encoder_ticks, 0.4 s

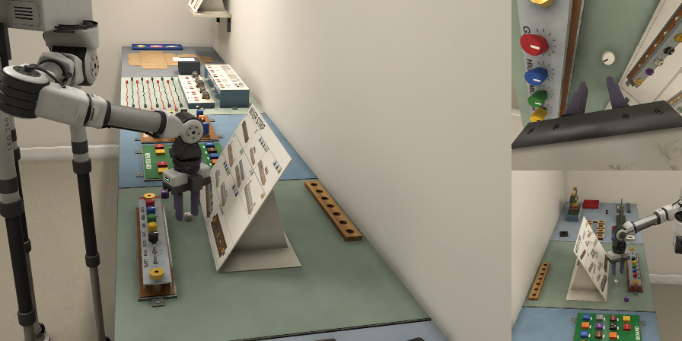R joints 76 95 -108 126 -96 73 -100, 605 -96 44, -1 0 -100, 49 87 0, 36. Torso joints 680. Base. Camera 1119 -1194 670, -27 88 -39, 95 31 4
2908,3126,819,3481,951,2875,910,36,680,0,0,2048

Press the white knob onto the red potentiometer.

2886,3123,817,3506,945,2876,792,36,679,0,0,2048
